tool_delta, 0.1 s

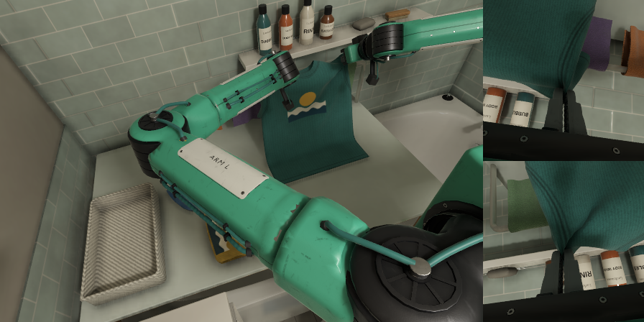R 287 504 871, -23 61 76, -96 -1 -28, 4. L 6 506 788, -22 62 75, -96 0 -29, 4. Base. Camera 820, -10 74 67, 99 13 0

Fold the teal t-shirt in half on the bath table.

R497500498500500500498 L497500498500500500501 B500500500
